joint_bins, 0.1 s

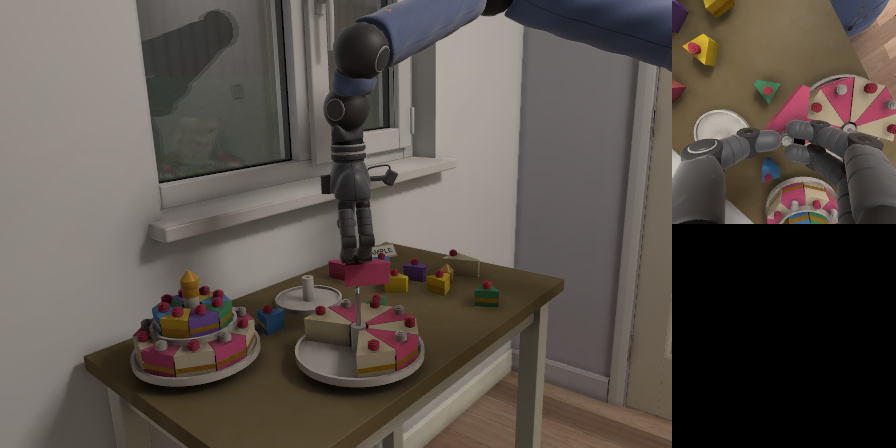R joints 116 26 -120 100 -68 20 50, 789 -123 135, -1 0 -100, -35 94 1, 4, tips 0 -15 158, 15 12 160, -15 11 159. Torso joints 592. Base. Camera 595 790 441, 23 -94 -25, -97 -23 -4

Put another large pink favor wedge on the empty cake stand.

126 120 128 118 129 133 123 0 128 128 128 128 128 128 128 128 128 128 128 128 128
